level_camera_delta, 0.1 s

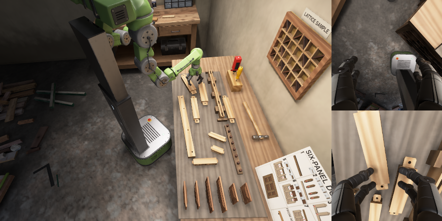R 158 909 995, -1 100 1, 98 0 20, 55, tips 18 -37 147, 18 35 147, -18 35 147, -18 -35 147. L -210 758 1413, 0 100 0, 64 0 -77, 126, tips 18 74 147, 18 -74 147, -18 -74 147, -18 74 147. Base. Camera 989, -6 78 62, 100 8 0

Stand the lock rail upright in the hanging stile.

R534500461499512500505t500498500i500503500m500503500r500497500 L500500500500500500500 B500500500
